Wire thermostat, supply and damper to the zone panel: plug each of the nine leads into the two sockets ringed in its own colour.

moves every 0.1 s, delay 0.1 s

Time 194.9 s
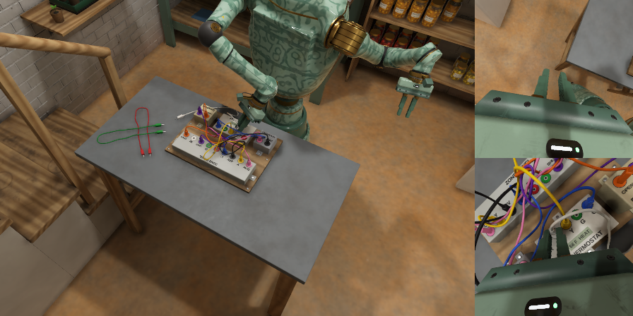C555 R505783482450582472450500587011e478696521 L657742466483586452406500534020e656740548

R500506500
R500508500
R500514500
R499518500
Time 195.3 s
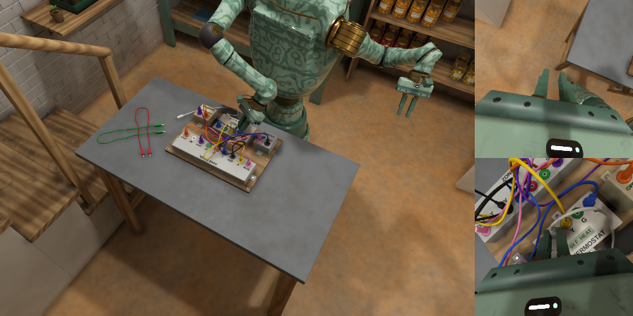C555 R505786482450582472450500587011e479697521 L657742466483586452406500534020e656740548

R499514500
hold
R499504500
R499498500
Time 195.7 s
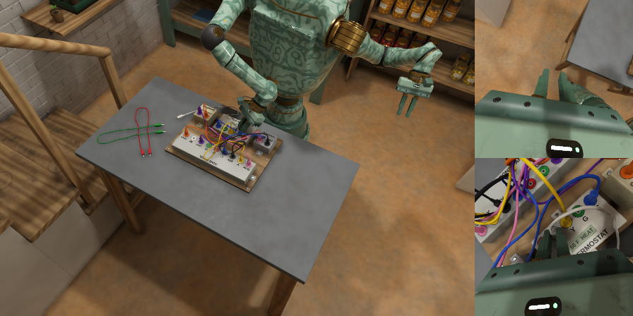C555 R505788482449581471451500587011e480699521 L657742466483586452406500534020e656740548

R499497500
hold
hold
hold
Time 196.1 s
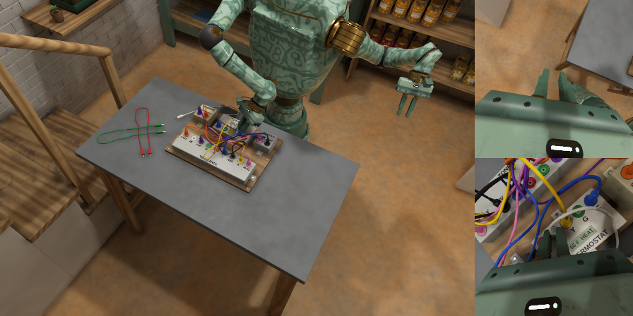C555 R505788482451583472450500587011e479699521 L657742466483586452406500534020e656740548

R500497500500500501510
R500497500500500501509
hold
hold
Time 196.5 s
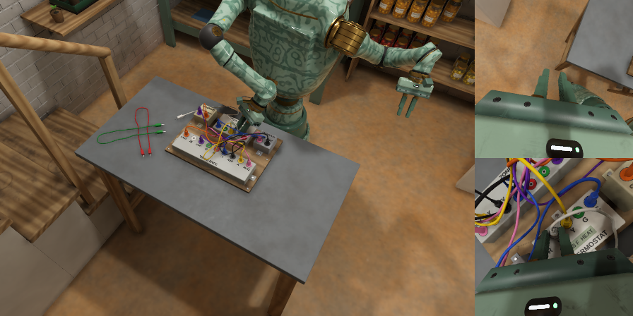C555 R505787482451582472450499587020e479698521 L657742466483586452406500534020e656740548

R501498501
R506488504
R512474507
R516455509e501469500
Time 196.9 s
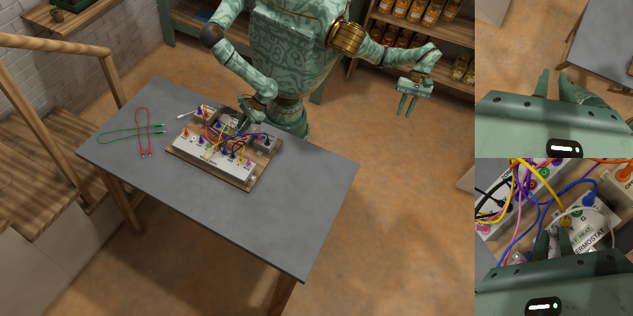C555 R507782483451582472450499587020e480694521 L657742466483586452406500534020e656740548

R517440510e501461502
R516433509
R514435508
R510448506
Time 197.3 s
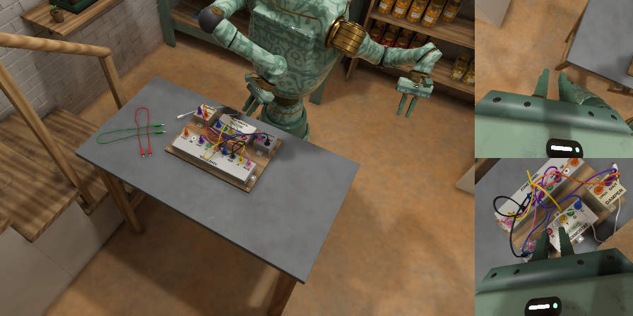C555 R513759486451582472450500587020e480681522 L657742466483586452406500534020e656740548

R506465504
R502483502
hold
R500499500
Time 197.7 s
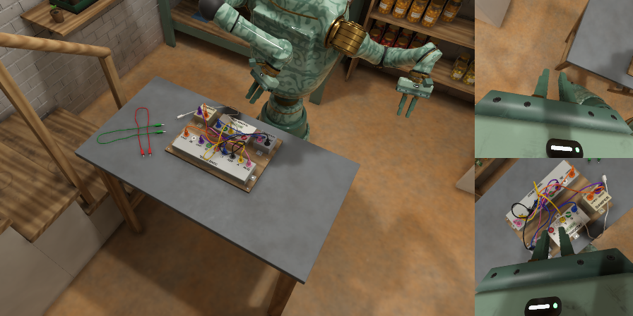C555 R515746488450582472450499587020e481669524 L657742466483586452406500534020e656740548

hold
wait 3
R501501501501500498500
R503503503502501497500
R505504505503501495500
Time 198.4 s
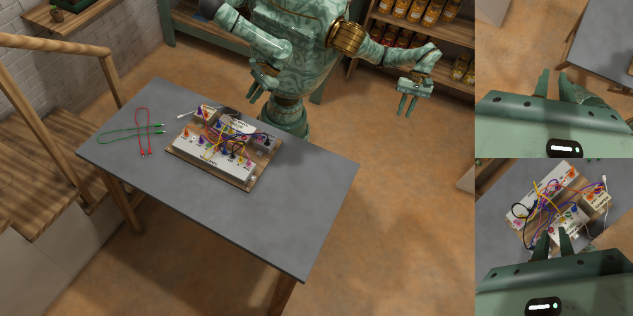C555 R516746488451583473450499587020e481669524 L657742466483586452406500534020e656740548

R507506506504501493500e495504501
R509508508505502491500e492505502
R512508511507502488500e490506503
R515509513508503486500e490507503
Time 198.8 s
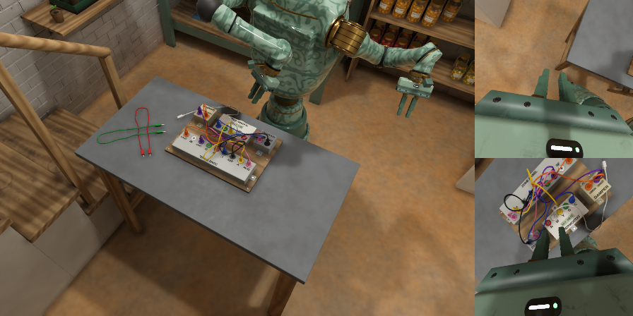C555 R518749490459588479452499588020e478672525 L657742466483586452406500534020e656740548

R519508514509504483500e490507504
R522507515510505481500e487510504
R526504516510506478500e485514505
R530501516511507476500e483516506
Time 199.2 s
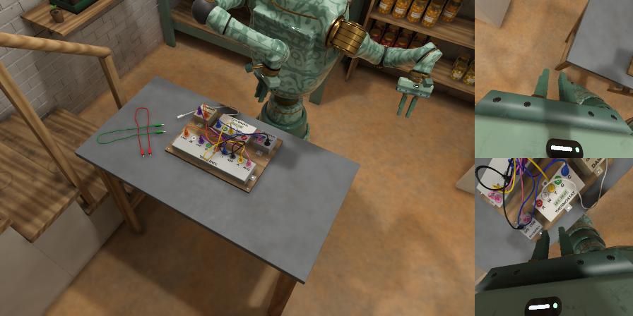C555 R526752496480598493456497590020e474675526 L657742466483586452406500534020e656740548

R533497516511508473500e484514507
R536491514512510471500e481516509
R538483511512512469500e481517510
R539475507512514466500e481520511
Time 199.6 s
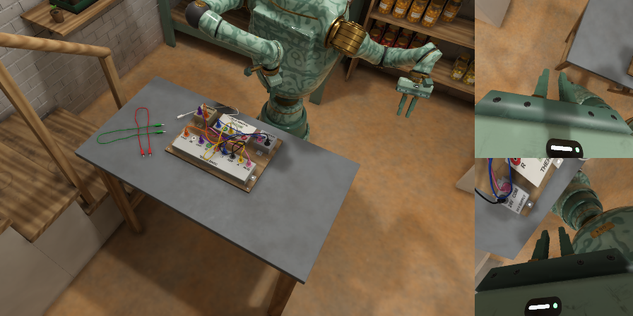C555 R540751503517598510467496594020e467681529 L657742466483586452406500534020e656740548

R537467502512516465500e480521513
R533459495513519464500e481522514
R527452486514522463500e482522515
R517446477515525462500e482524517
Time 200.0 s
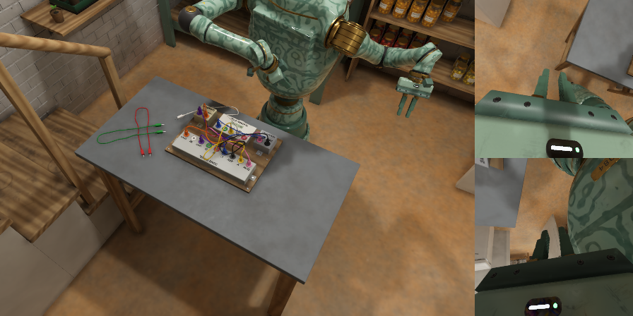C555 R555737504564575517486490599020e459689533 L657742466483586452406500534020e656740548

R505443468516527462500e480525520
R491442460517530462500e482526521
R477445452518532463500e483527523
R461451446520534463500e484526525
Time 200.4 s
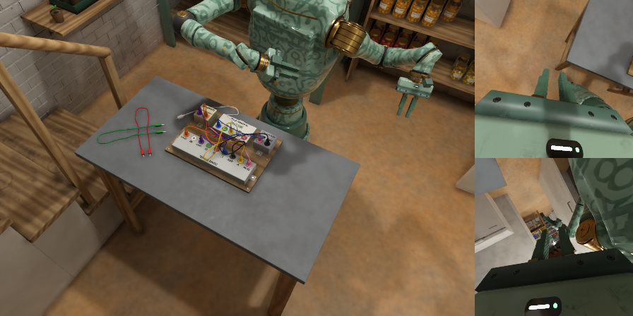C555 R558714491596529497513466593020e451698541 L657742466483586452406500534020e656740548

R444462443522535464500e485527527
R429475443524536465500e487526528
R417490446526536467500e488525529
R408507453529535468500e490524530
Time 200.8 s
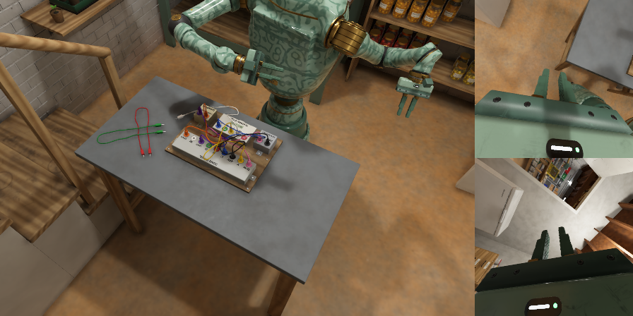C555 R532697465583487446526423558020e444710554 L657742466483586452406500534020e656740548

R404525463531534469500
R405538475531533472500
R419538486527530483500e494513525
R436533496523527496500e495506517
